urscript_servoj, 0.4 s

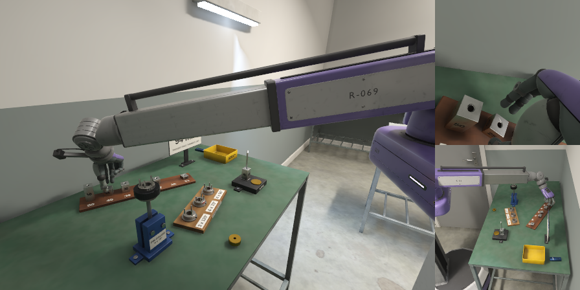R joints -6 78 309 -37 -66 78, 888 -11 47, 0 0 -100, 49 -87 0, 43, tips 15 18 122, 24 76 123, 7 77 123, -9 32 78, -18 32 70. Torso joints 709. Base. Camera 392 490 400, 23 -91 -33, -97 -25 1
servoj([-0.1014, 1.3656, 0.309, -0.6467, -1.1588, 1.3662])
rq_move(137)
set_thumb([0.015, 0.018, 0.122])
set_index([0.024, 0.076, 0.123])
set_middle([0.007, 0.077, 0.123])
set_ring([-0.009, 0.032, 0.078])
set_little([-0.018, 0.032, 0.070])
set_torso([0.709])
set_base([0.000, 0.000, 0.0000])

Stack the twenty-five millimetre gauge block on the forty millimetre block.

servoj([-0.1015, 1.3487, 0.313, -0.6494, -1.1487, 1.3747])
rq_move(211)
set_thumb([0.015, 0.033, 0.122])
set_index([0.024, 0.064, 0.123])
set_middle([0.007, 0.064, 0.123])
set_ring([-0.009, 0.031, 0.077])
set_little([-0.018, 0.032, 0.071])
